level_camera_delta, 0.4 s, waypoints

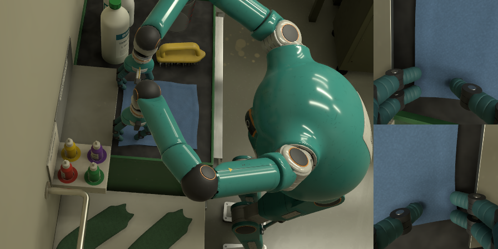R -16 1568 1124, -17 99 0, -99 -17 -2, 30, tips 0 -23 145, 12 24 147, -12 24 147. L -15 1566 934, -18 98 1, 98 18 2, 31, tips 0 24 145, 12 -24 147, -12 -24 146. Base. Camera 1563, 9 84 53, 99 -10 0

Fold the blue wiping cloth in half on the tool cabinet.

R504506500500500484505t500496502i500500500m500500500 L504506500500500483502t500502501i500500500m500500500 B500500500
